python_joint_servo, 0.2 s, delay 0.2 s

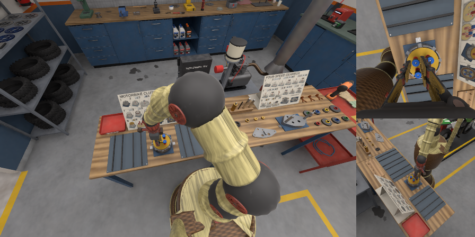R joints -32 5 38 106 0 31 129, 419 241 121, 0 0 -100, 99 -13 0, 27. Torso joints 321. Base. Camera 46 181 925, 55 -11 -83, -20 -98 0
arm.servo_j([-0.552, 0.090, 0.666, 1.845, 0.005, 0.535, 2.253])
arm.gripper.move(0.027)
torso.move(0.321)
base.move(0.000, 0.000, 0.000)

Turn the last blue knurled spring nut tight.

arm.servo_j([-0.535, 0.096, 0.642, 1.818, 0.003, 0.577, 1.726])
